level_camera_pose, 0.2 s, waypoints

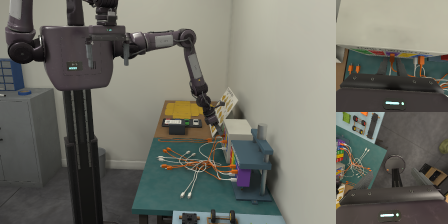R -198 115 936, 0 100 0, -89 0 -45, 110. L 303 572 1474, 50 86 -3, -7 0 -100, 24. Base. Camera 706, 0 29 96, 100 0 0
R450529484500600500411500455110 L576643619550586497493500400024 B500500500

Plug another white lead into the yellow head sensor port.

L571639616549587494488500401024
